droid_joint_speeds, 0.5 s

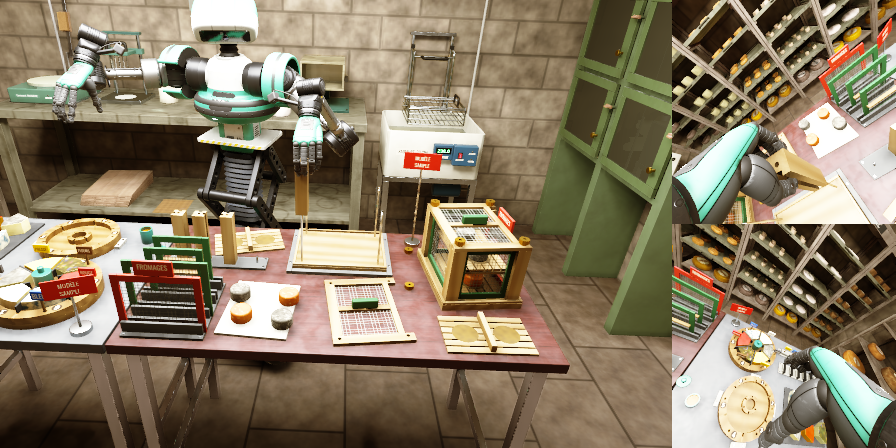R joints 90 53 -60 106 -113 93 -133, 520 -204 411, 0 0 -100, 100 -1 0, 96, tips 15 -12 123, 21 106 124, 4 106 125, -13 107 122, -28 104 102. L joints 27 52 10 109 45 -98 18, 480 440 317, 1 1 -100, -97 -24 -1, 27, tips 15 -25 124, 21 -66 126, 4 -67 125, -12 -60 122, -28 -62 109. Torso joints 327. Base. Camera 1572 832 766, -85 -23 -47, -27 96 3

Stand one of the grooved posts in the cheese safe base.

[0.00, 0.00, 0.00, 0.00, 0.00, 0.00, 0.00, 0.00, 0.000, 0.000, 0.000, 0.000, 0.000, 0.000, 0.000, 0.000, 0.000, 0.000, 0.000, 0.000, 0.000, 0.000, 0.000, -0.37, -0.14, 0.07, 0.01, -0.17, 0.28, 0.02, 0.87, 0.000, 0.000, 0.000, 0.000, 0.000, 0.000, 0.000, 0.000, 0.000, 0.000, 0.000, 0.000, 0.000, 0.000, 0.000, 0.000, 0.000, 0.000, 0.000]
